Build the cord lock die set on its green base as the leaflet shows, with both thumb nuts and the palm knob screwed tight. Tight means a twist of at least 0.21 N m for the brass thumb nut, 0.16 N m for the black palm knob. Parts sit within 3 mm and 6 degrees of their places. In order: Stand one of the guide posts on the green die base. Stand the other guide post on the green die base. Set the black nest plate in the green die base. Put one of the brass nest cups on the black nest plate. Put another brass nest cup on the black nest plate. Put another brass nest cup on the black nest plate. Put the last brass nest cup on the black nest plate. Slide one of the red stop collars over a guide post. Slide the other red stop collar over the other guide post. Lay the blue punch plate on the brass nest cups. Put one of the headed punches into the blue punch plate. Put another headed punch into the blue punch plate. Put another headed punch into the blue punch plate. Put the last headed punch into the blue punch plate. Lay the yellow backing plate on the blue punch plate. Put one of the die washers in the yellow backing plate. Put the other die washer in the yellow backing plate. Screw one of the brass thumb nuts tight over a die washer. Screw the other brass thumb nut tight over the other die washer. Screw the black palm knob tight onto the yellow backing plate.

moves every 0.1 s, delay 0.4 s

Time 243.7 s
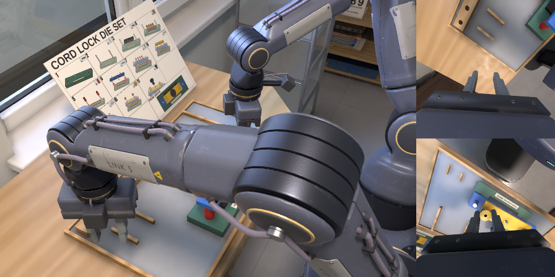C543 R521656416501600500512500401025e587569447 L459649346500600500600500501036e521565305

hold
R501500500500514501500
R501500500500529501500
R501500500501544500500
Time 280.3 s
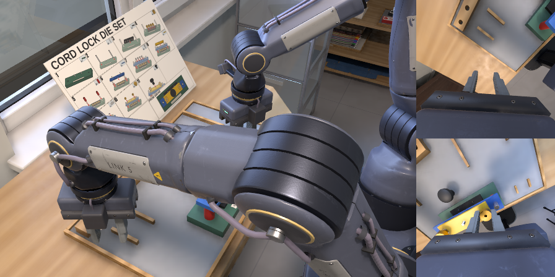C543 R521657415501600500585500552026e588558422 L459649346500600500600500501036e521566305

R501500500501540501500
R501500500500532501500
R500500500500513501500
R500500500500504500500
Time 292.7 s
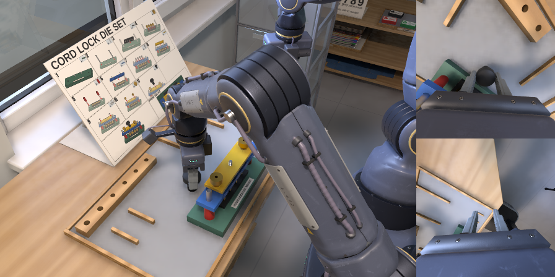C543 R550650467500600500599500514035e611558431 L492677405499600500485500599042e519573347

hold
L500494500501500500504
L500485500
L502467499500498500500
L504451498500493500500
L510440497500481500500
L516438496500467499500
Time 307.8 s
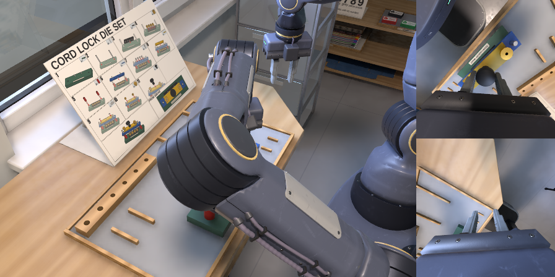C543 R550650467500600500599500514035e611558431 L513652401500600500402500482043e502580325

hold
L501499499500493500500
L501499499500480500500
L501499499500464500500
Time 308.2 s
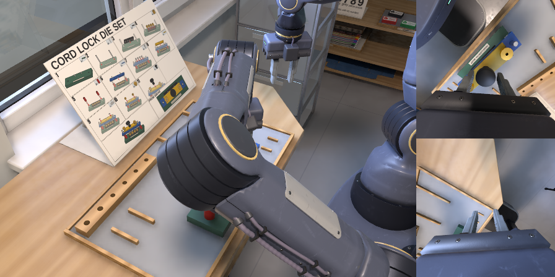C543 R550650467500600500599500514035e611558431 L513653401500600500402500482053e502580325

L501500499500450500500
L501499500500442501500
L500499499500439501500e513489502
L500499499500439500500
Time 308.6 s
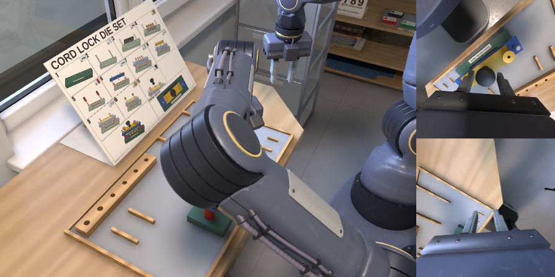C543 R550650467500600500599500514035e611558431 L513652401500600500411500455053e504578325

L500500499500439500500
L501499500500439500500
L501499499501438500500
L500499499500440501500
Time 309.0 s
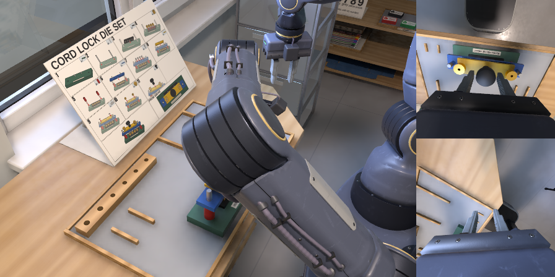C543 R550650467500600500599500514035e611558431 L513653401500600500476500403053e510573326

L501499499500439500500
L501499500500439500500
L500499499500439500500
L500500499500438500500
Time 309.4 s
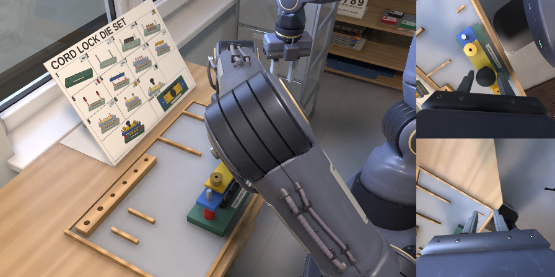C543 R550650467500600500599500514035e611558431 L513652401500600500560500420053e516568327

L501500499500439500500
L501499499500440500500
L501499499500439501500
L500499499500440501500
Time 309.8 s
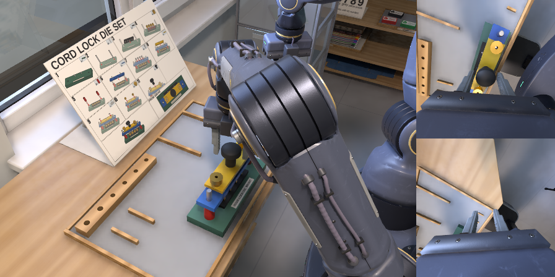C543 R550650467500600500599500514035e611558431 L513653401500600500600500497053e522565329

L500500499500440500500
L500500499501439500500
L501499499501439500500e509497503
L501499499500438500500
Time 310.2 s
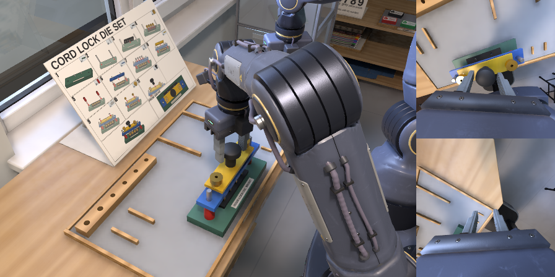C543 R550650467500600500599500514035e611558431 L513652401499600500565501576053e528562331

L500499499500440500500
L501499499500440500500
L501499499500439500500
L501500499500441500500
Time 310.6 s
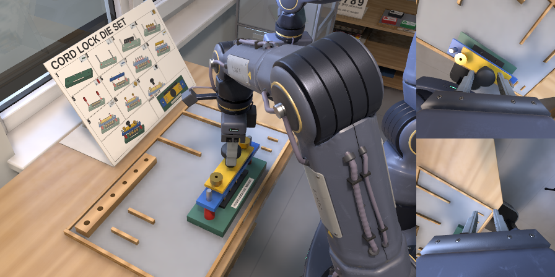C543 R550650467500600500599500514035e611558431 L513652401500600500481500598053e532561333

L501500499500439501500
L500500499500445501500
L500499499501457501500
L500499499501471500495
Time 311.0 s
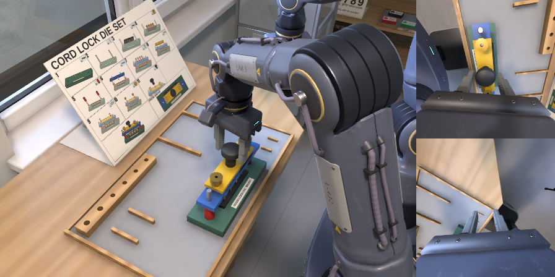C543 R550650467500600500599500514035e611558431 L513652401500600500412500548053e538560335

L501499499500487500500
hold
L500499499500500500500
L500499499500500500495
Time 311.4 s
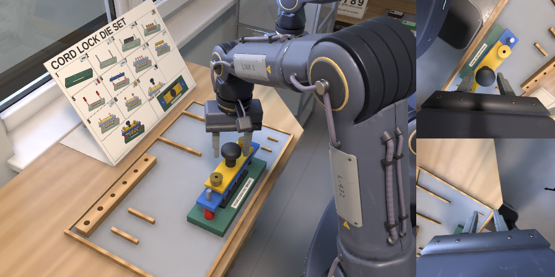C543 R550650467500600500599500514035e611558431 L513652401500600500401500485053e543559337

hold
L501500499500500500495
hold
L500500499501500500495
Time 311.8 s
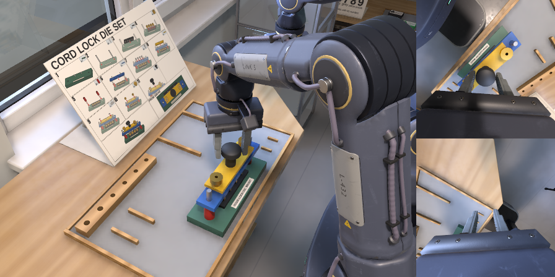C543 R550650467500600500599500514035e611558431 L513652401500600500402500482044e543559338

hold
L500500499500508500500
L501500499500521500500
L501500499500536500500
L501500499500549500500
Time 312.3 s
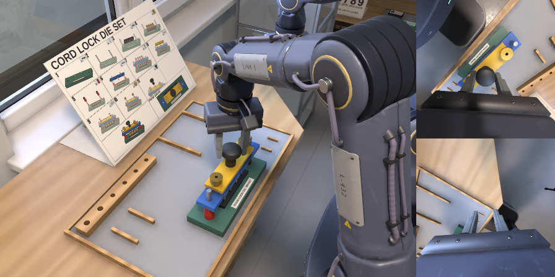C543 R550650467500600500599500514035e611558431 L513652401500600500402500482043e543559338

L500500499500557500500
L500500499500560500500
L500500499500560500500
L500500499500561500500
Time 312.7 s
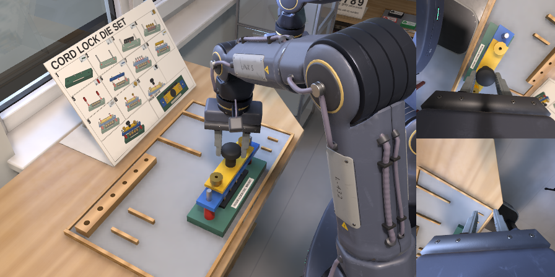C543 R550650467500600500599500514035e611558431 L513652401500600500405500530043e540559336

L500500499500562500500
L500500499500561500500
L500500499500560500500
L500500499500562500500
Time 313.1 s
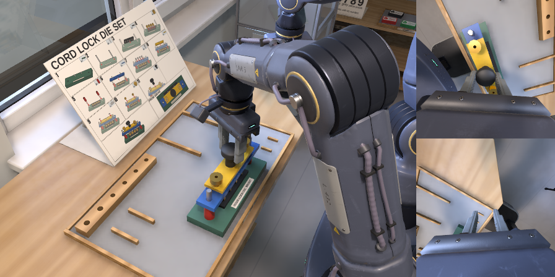C543 R550650467500600500599500514035e611558431 L513652401500600500462500593043e534560333

L500500499500561500500
L501500499500560500500
L501500499500561500500e484507495
L501500499500562500500
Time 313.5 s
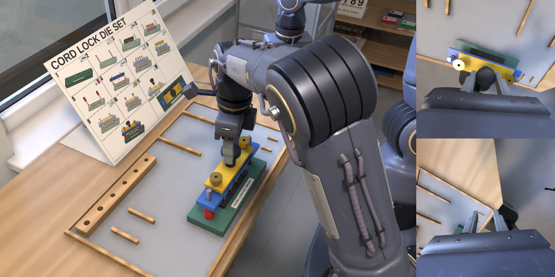C543 R550650467500600500599500514035e611558431 L513652401500600500549500587043e529562331

L500500500500561500500
L500500500500560500500
L501500500500560500500
L501500500500561500500
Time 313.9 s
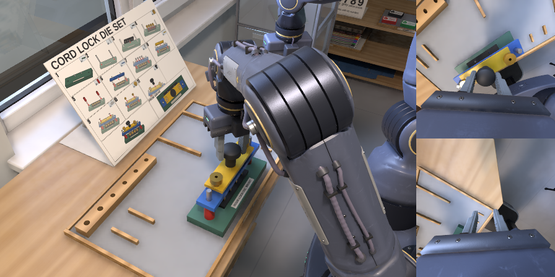C543 R549650467500600500599500514035e611558431 L513653401500600500599500517043e523565329

L501500500501560500500
L501500499501562500500
L501500499500562500500
L501500500500560500500
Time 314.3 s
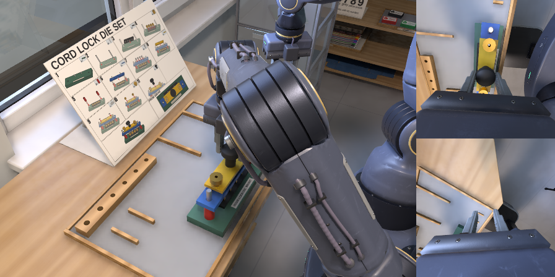C543 R549650467500600500599500514035e611558431 L513653401500600499575500434043e517568328

L501500499500561500500
L501500499500561500500e482514497
L501500499500561500500
L500500499500560499500
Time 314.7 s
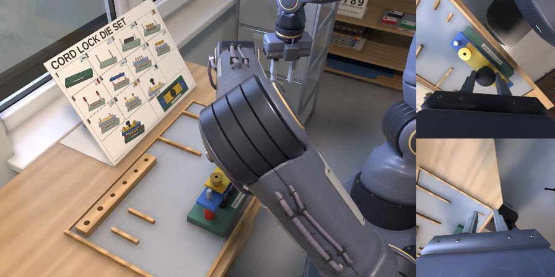C543 R550650467500600500599500514035e611558431 L513653401500600500496500400043e511572326

L501500499500554499500
L501500499500544500500
L501500499500529500500
L500500499500513500500
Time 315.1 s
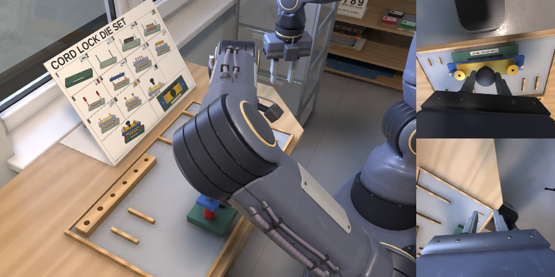C543 R550650467500600500599500514035e611558431 L513653401500600500419500441043e504577325

hold
hold
L500500499500500500514
L501500499500500500510
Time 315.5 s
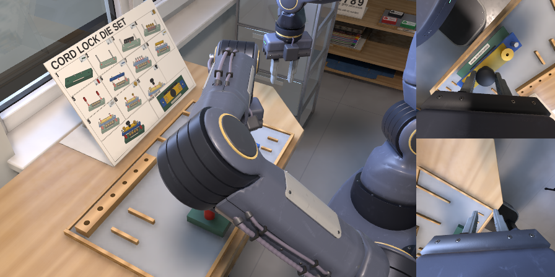C543 R550650467500600500599500514035e611558431 L513653401500600500402500482043e502580325

hold
hold
L500499499500498500500
L500499499500486500500
L501499499500472500500
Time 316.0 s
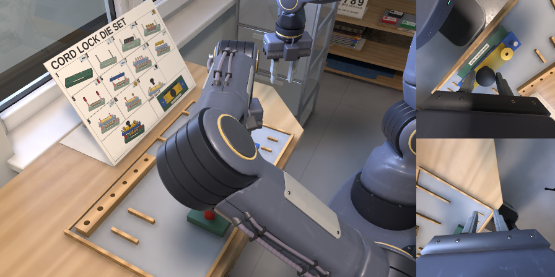C543 R550650467500600500599500514035e611558431 L513653401500600500402500482053e501580325

L501499500501457500500
L501499499501446500500
L501499499500440500500
L501499499500440500500e513490503
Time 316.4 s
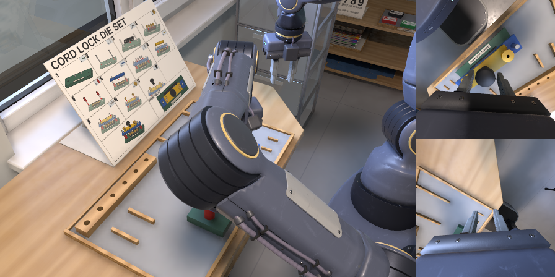C543 R549650467500600500599500514035e611558431 L513653401500600500407500462053e503579325

L500499500500439501500
L500500499500439500500
L501499499500439500500
L501499499500440500500
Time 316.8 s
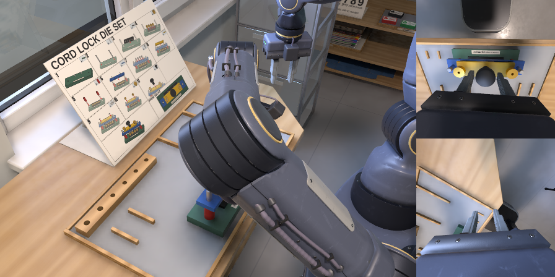C543 R550650467500600500599500514035e611558431 L513653401500600500465500406053e509573326

L501499499500439500500
L500500499500438500500
L500499499500439500500
L500499499500438500500
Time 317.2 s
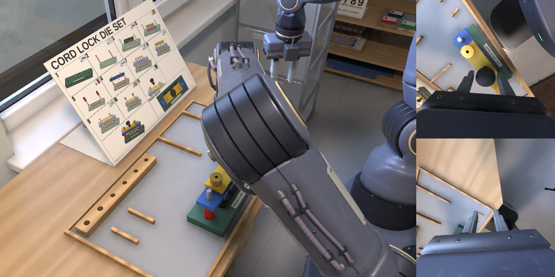C543 R550650467500600500599500514035e611558431 L513653401500600500550500414053e515569327

L501499499500439500500
L501499499500440500500
L501499499500440500500
L500500499500439501500
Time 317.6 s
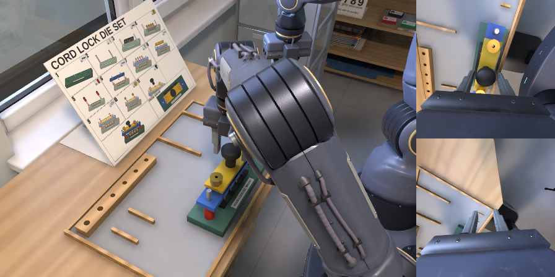C543 R550650467500600500599500514035e611558431 L513653401500600500599500486053e521566329

L500500500500439501500
L501500499500439500500
L501499499501439500500e509496504
L501499499501439500500
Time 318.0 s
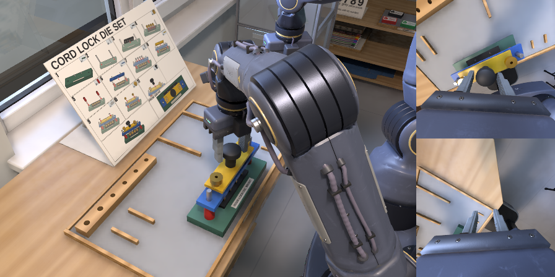C543 R550650467500600500599500514035e611558431 L513653401500600500573500568053e527563331

L500499499500439500500
L500500499500439500500
L501500499500438500500
L501499499500438500500
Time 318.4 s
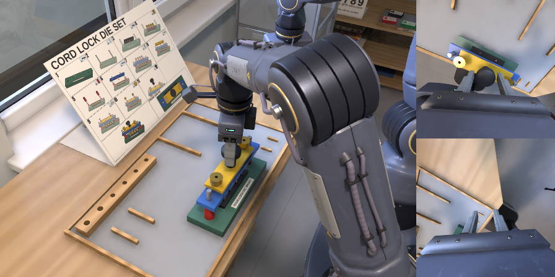C543 R549650467500600500599500514035e611558431 L513653401500600500493500600053e532561332

L500499499500439500500
L500499499500441501500
L501500499500451501500
L501499499501462500495
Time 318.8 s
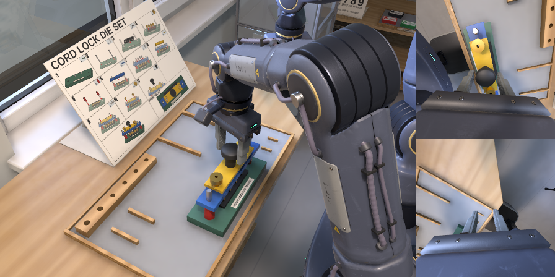C543 R550650467500600500599500514035e611558431 L513653401500600500418500557053e537560335

L500499499501479500500
hold
hold
L501500499500500500495
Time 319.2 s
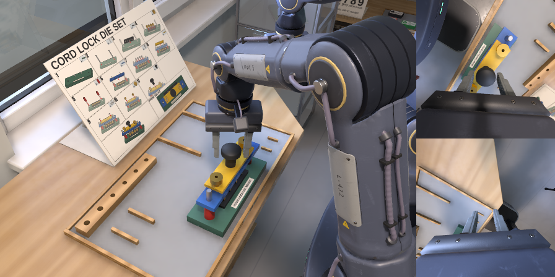C543 R550650467500600500599500514035e611558431 L513653401500600500401500488053e543559338

hold
L500500499500500500495
hold
L500500499500503500495
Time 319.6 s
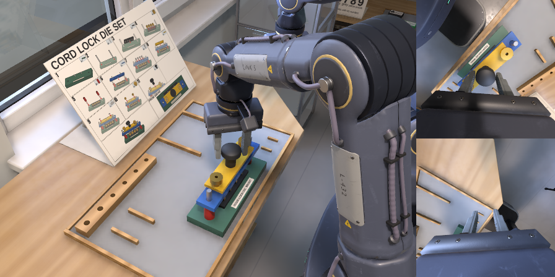C543 R550650467500600500599500514035e611558431 L513653401500600500402500482044e543559338

L501500499500514500500
L501500499500528500500
L500500499500544500500
L500500499500554500500
L500500499500559500500
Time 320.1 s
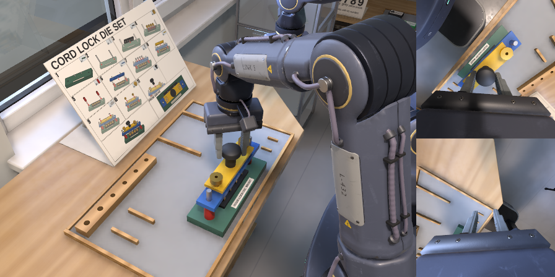C543 R550650467500600500599500514035e611558431 L513653401500600500401500490043e543559338

L500500499500560500500
L500500499500561500500
L500500499500561500500
L500500499501560500500
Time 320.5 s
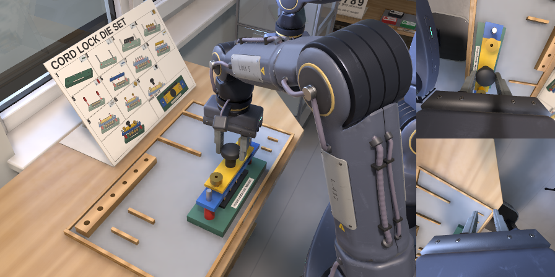C543 R550650467500600500599500514035e611558431 L513653401500600500420500559043e538559335

L500500499501561500500
L500500499501561500500
L500500499501560500500e485506494
L500500499501561500500
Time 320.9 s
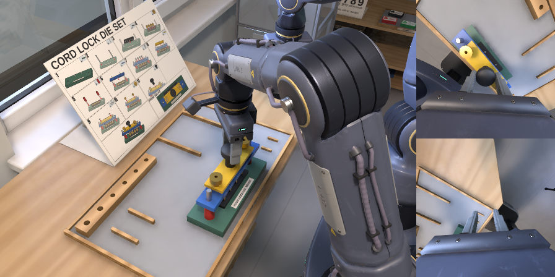C543 R550650467500600500599500514035e611558431 L513653401500600500495500600043e532561333

L501500499500561500500
L501500499500561500500
L501500500500562500500
L501500500500561500500
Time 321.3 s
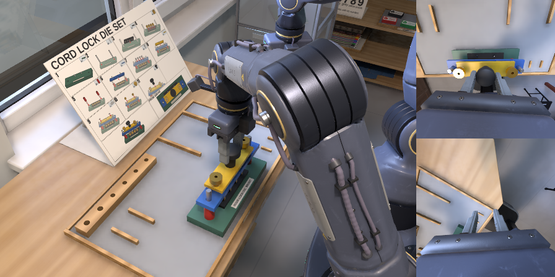C543 R550650467500600500599500514035e611558431 L513653401500600500575500566043e526563330

L501500500500561500500
L501500500500560500500
L501500500500561500500
L501500500500561500500e483511496
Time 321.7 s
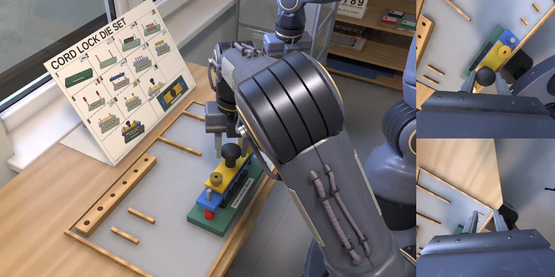C543 R549650467500600500599500514035e611558431 L513653401500600500599500483043e521566329

L501500500500561500500
L501500499500561499500
L501500499500562499500
L501500499500562500500
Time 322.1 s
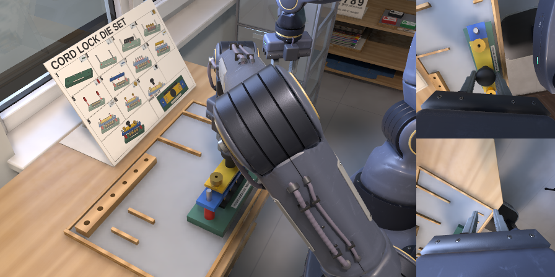C543 R550650467500600500599500514035e611558431 L513653401499600500549500413043e515569327

L501500499500561500500
L501500499500561500500
L501500499500558500500
L501500499500549500500
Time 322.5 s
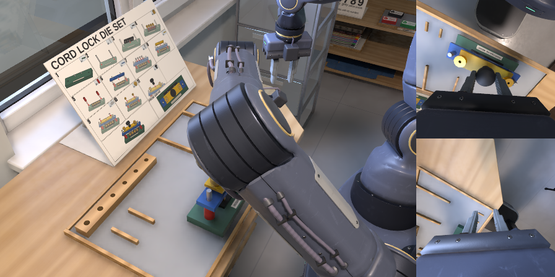C543 R550650467500600500599500514035e611558431 L513653401500600500463500407043e509574326

L500500499500537499500
L500500499500521499500
L500500499500508500500
hold
